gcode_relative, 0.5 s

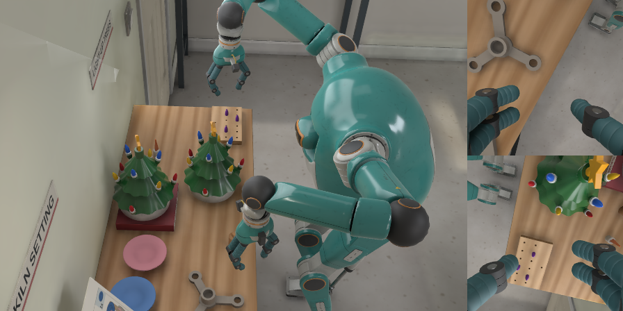R 403 -62 318, 0 0 -100, 95 32 0, 50, tips 0 -34 146, 12 33 147, -12 33 147. L 328 452 200, 0 0 -100, -91 -42 0, 48, tips 0 33 146, 12 -32 147, -12 -32 147. Base. Camera 402 1207 1282, -2 -71 -70, -100 -2 4

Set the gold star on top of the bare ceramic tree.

M2
